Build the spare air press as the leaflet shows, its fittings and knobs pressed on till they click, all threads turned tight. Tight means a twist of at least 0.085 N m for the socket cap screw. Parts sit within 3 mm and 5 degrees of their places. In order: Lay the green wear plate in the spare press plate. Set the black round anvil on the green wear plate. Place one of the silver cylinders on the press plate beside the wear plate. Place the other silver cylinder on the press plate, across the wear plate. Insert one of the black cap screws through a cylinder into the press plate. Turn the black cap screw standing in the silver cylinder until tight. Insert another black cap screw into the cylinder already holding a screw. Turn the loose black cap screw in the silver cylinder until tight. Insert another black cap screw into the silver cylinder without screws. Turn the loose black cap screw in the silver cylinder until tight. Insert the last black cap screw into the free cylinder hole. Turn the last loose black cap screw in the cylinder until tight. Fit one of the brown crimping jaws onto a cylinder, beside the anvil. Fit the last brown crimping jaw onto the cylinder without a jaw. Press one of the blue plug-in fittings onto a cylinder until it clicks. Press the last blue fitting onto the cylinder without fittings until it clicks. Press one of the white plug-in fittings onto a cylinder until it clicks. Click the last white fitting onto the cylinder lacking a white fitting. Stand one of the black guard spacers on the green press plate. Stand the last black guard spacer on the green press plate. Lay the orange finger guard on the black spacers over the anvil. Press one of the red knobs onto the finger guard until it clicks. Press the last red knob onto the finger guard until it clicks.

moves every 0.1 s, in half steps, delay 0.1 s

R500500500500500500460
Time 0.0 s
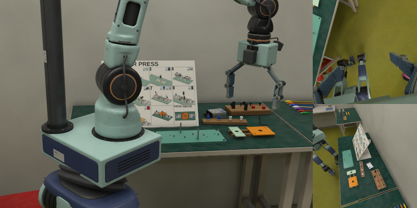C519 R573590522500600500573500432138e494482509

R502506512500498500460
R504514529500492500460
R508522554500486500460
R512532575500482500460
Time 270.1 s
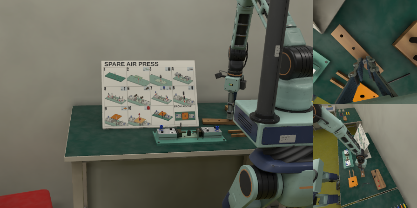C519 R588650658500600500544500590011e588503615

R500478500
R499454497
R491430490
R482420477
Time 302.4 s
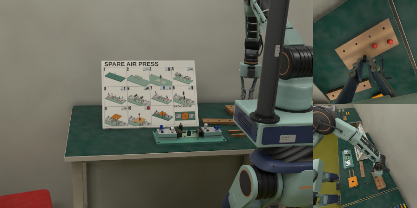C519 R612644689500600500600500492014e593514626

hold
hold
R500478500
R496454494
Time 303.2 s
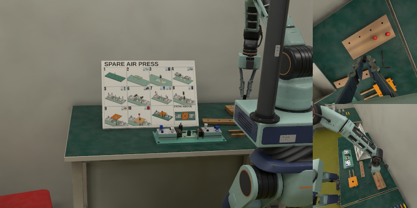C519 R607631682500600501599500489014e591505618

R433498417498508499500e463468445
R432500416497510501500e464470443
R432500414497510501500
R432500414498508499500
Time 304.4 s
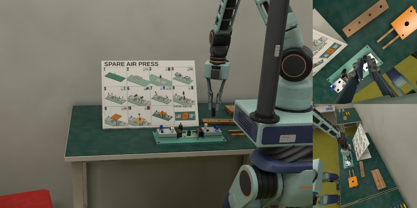C519 R562629626501600501595500469014e575487578

R435498418497508501500e482498445
R438502421497508501500e481500448
R456514444498506499500e480508472
R477526473500504500500
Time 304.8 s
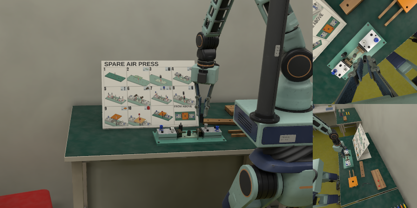C519 R549630609501600501593500464014e571486566

R491518490
R499506497499500502500
hold
hold
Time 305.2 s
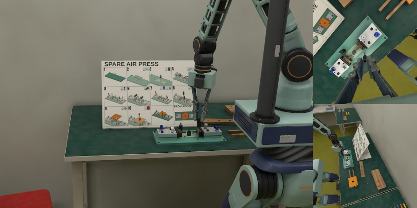C519 R547633606500600501593500463014e569488565

hold
R499502502
R499506502
R500508500
R500510500
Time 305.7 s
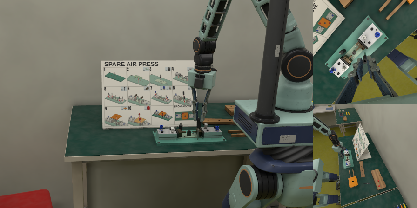C519 R547633607501600501593500463014e568488566

R500510500
R499510502
R500510500
R500510500
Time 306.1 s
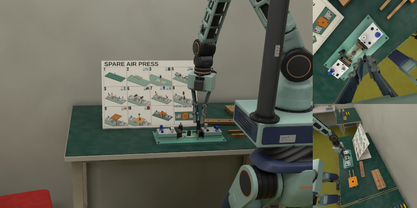C519 R547636607501600501593500463014e566489567

R500510500
R500510500
R500510500
R500510500
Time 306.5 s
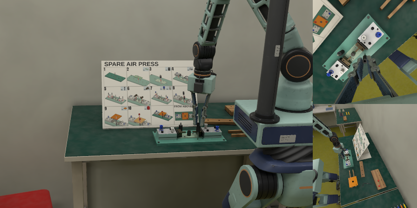C519 R547638607501600501593500463014e565490568

R500510500
R500510500
R500510500
R500510500
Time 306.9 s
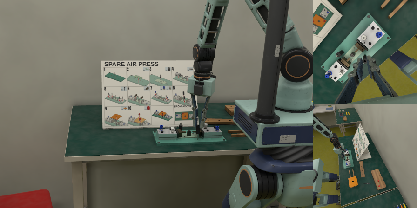C519 R547640607501600501593500463014e564492570

R500510500
R500510500
R500510500
R499512502
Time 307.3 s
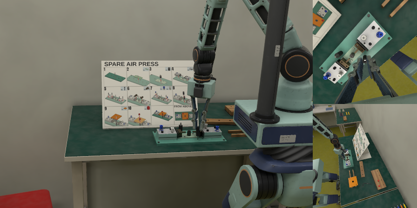C519 R547642607501600501593500463014e562493572

R499510502
R500510500
R500510500
R500510500
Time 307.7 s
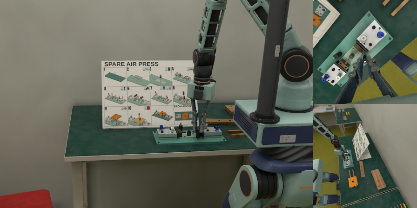C519 R547645607501600501593500463014e561494574

R500510500
R500510500
hold
R500500500
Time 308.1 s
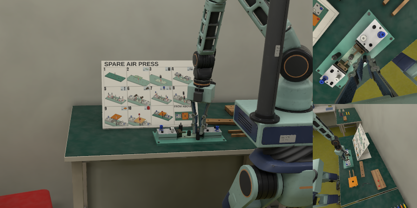C519 R547647607500600501593500463014e560495575

hold
hold
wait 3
R500500500500500500511
hold
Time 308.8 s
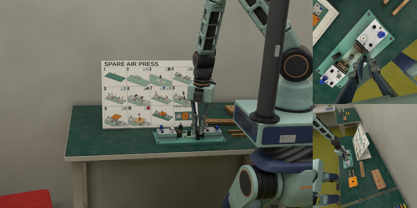C519 R547647607501600501593500463014e560495575

hold
hold
R500492500
R500474500
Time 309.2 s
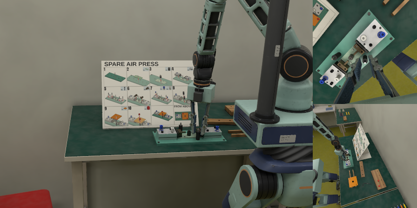C519 R547647607501600501593500463025e560495575

R511458505500498500500
R538454512500492500500
R564462523500486500540
R583480529500482500540
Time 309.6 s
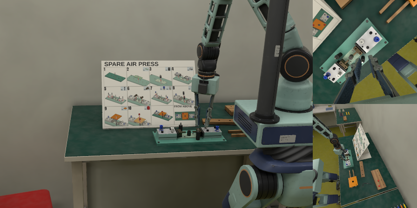C519 R553638608500600501594500467025e567490572

R594496534500480500540
R598502536501478498540
R598502536499478497540
R594500534501478498540
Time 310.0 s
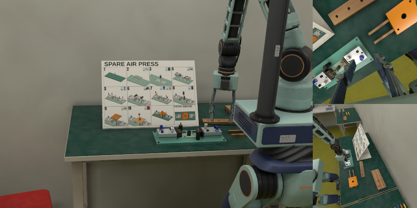C519 R573636616500600501598500482068e579486580

R598500536501478498538
R596500535501480498500
R600502536501478498500
R598502536501478498500
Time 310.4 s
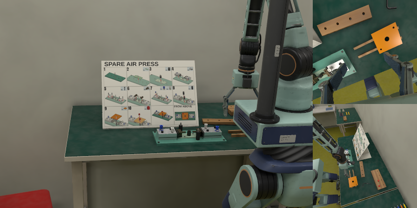C519 R594636623500600500600500498113e591484589

R592508533501480498500
R581528528501482498500
R562546522499488497500
R532548512501494498500
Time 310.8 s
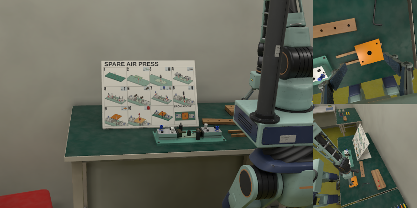C519 R613640630499600500599501513113e604487598

R509536504
R502518501
R500506500500500500500
hold
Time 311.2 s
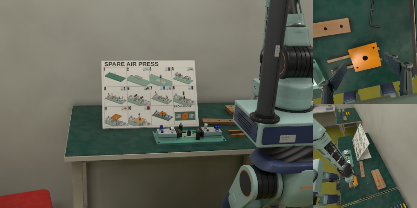C519 R615647631500600500599500515113e608492608

hold
R500514500
R500532500
R500536500
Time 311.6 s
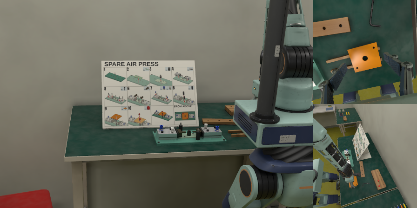C519 R615649630500600500599500515113e609493609

R500530500
R501518498
hold
hold
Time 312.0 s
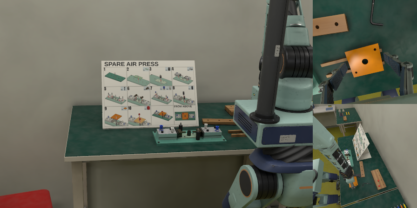C519 R616655630500600500599500515113e612498615

R500500500500500500472
hold
hold
hold
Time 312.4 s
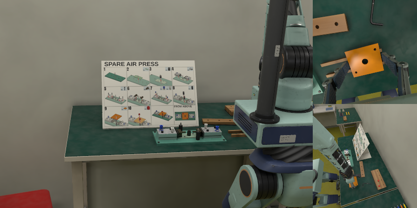C519 R616655630500600500599500515097e612498615

hold
hold
hold
hold
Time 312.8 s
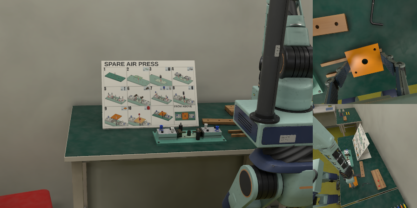C519 R616655630500600500599500515095e612498615

R500480500
R498458499
R488434497500492500500
R472422494500482500500e445448415
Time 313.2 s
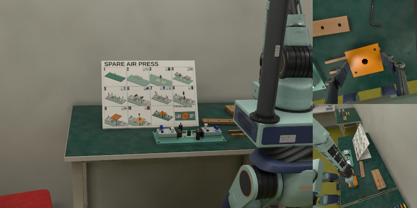C519 R615648630500600500599500516095e610494611

R436440486501464498500e440462426
R402470480499446497500e446480448
R388490478499436497500e447494466
R388498476500434500500e454500476
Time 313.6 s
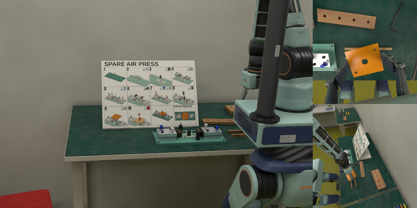C519 R599638627501600500589499546095e599486595

R388500476499434502500e458502482
R388500476499436502500e458504482
R386498477499436502500
R387498475499436502500
